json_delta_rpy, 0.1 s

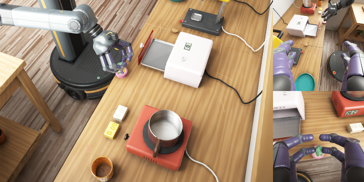R 540 -419 72, 70 -9 -71, -12 -99 1, 13, tips 22 -21 154, 22 11 152, -22 18 155, -22 -19 156. L 524 84 279, 9 -75 -65, -99 -14 3, 151, tips 22 88 176, 22 -88 176, -22 -88 176, -22 88 176. Camera 817 -981 839, -20 51 -84, 92 38 1

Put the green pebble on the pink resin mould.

{"right": {"position": {"x": 0.0, "y": 1.0, "z": -0.7}}}
